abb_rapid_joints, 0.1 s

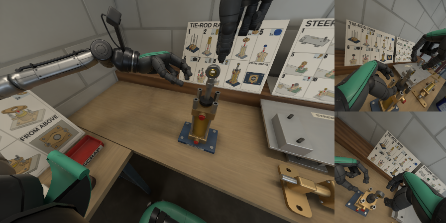R joints 137 21 -86 101 91 -94 79, 441 37 1168, 0 -1 -100, 100 2 0, 25, tips 15 27 125, 23 66 125, 6 66 125, -10 40 66, -22 39 60. L joints 121 86 -104 127 132 -32 28, 445 126 1089, -14 -86 -49, -97 21 -8, 26, tips 15 -26 124, 24 -68 125, 6 -68 125, -10 -40 66, -21 -39 59. Torso joints 206. Base. Head 24 36. Camera 154 37 1256, 63 33 -71, 40 -91 -7
T_ROB_R: MoveAbsJ [136.7,20.8,-85.7,101.0,90.8,-93.8,79.1], vmax, fine, tool0;
T_ROB_R: g_MoveTo 24.5;
T_ROB_R: Set_thumb [14.8,26.9,124.5];
T_ROB_R: Set_index [23.3,66.3,125.1];
T_ROB_R: Set_middle [5.8,66.5,125.2];
T_ROB_R: Set_ring [-10.1,40.2,65.8];
T_ROB_R: Set_little [-21.8,38.6,59.6];
T_ROB_L: MoveAbsJ [121.4,86.2,-104.1,126.6,131.9,-31.6,28.4], vmax, fine, tool0;
T_ROB_L: g_MoveTo 26.5;
T_ROB_L: Set_thumb [15.0,-26.3,124.2];
T_ROB_L: Set_index [24.1,-67.6,125.3];
T_ROB_L: Set_middle [6.0,-67.9,125.0];
T_ROB_L: Set_ring [-10.1,-40.2,65.8];
T_ROB_L: Set_little [-21.3,-38.7,59.4];
Set_torso [205.8];
Set_base [0.0,0.0,0.0];
Set_head [24.1,36.1];

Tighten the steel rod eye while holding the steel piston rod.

T_ROB_R: MoveAbsJ [136.0,18.9,-86.0,100.6,89.9,-93.4,80.8], vmax, fine, tool0;
T_ROB_R: g_MoveTo 25.3;
T_ROB_R: Set_thumb [14.9,26.6,124.6];
T_ROB_R: Set_middle [5.8,65.8,125.2];
T_ROB_R: Set_ring [-10.1,40.2,65.6];
T_ROB_R: Set_little [-20.7,38.4,59.6];
T_ROB_L: MoveAbsJ [119.9,85.6,-106.3,131.8,121.1,-21.4,45.9], vmax, fine, tool0;
T_ROB_L: g_MoveTo 25.9;
T_ROB_L: Set_thumb [15.0,-26.0,123.8];
T_ROB_L: Set_middle [6.0,-67.1,125.6];
T_ROB_L: Set_ring [-10.2,-40.2,65.8];
T_ROB_L: Set_little [-21.0,-38.8,59.5];
